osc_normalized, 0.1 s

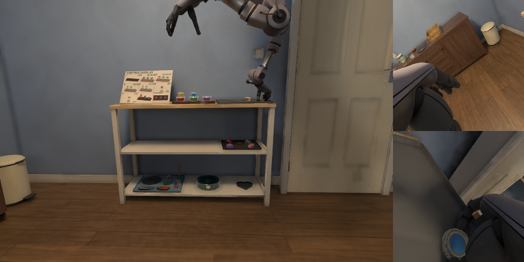R -176 -353 805, 0 0 -100, -88 -47 0, 26, tips 15 17 109, 23 74 110, 5 43 70, -11 41 62, -27 38 57. L 346 287 1141, 0 0 -100, -100 0 0, 96, tips 15 12 123, 26 -105 124, 5 -106 125, -16 -106 122, -40 -102 103. Base. Camera 278 1209 913, 3 -98 -20, -100 -2 -2

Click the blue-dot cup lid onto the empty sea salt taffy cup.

[0.026, -0.005, 0.039, 0.000, 0.000, 0.014, 0.76, 0.000, 0.006, -0.003, 0.000, -0.007, -0.006, 0.000, 0.000, 0.000, 0.000, 0.000, 0.000, 0.000, 0.000, 0.000, 0.000, 0.000, 0.000, 0.000, 0.000, 0.000, -1.00, 0.000, 0.000, 0.000, 0.000, 0.000, 0.000, 0.000, 0.000, 0.000, 0.000, 0.000, 0.000, 0.000, 0.000, 0.000, 0.000, 0.000, 0.000]
